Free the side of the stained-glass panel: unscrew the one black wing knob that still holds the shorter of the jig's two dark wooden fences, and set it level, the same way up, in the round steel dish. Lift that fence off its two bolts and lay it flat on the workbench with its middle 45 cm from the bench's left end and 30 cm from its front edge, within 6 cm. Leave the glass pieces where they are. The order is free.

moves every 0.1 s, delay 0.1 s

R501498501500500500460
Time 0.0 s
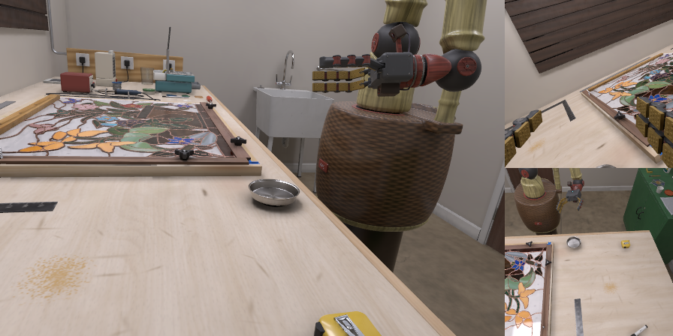C518 R533509445401511507510531595132e602403476

R497500503495503497460
R490503506486507493460
R483505508478511489500
R479507510473515487460
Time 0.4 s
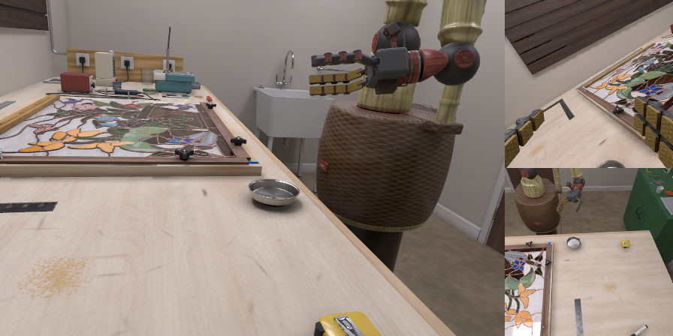C518 R528511446403522513522545586121e599400480

R478508510471519486460
R478509510471521486460
R478509510471523487461
R477509510471525489500
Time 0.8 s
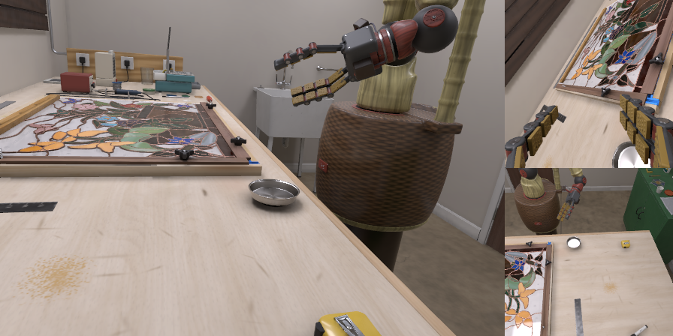C518 R518516450417550526555567550085e591395489

R476509510471527489500
R476511511472528489500
R475511511472531490500
R474512511472533491500
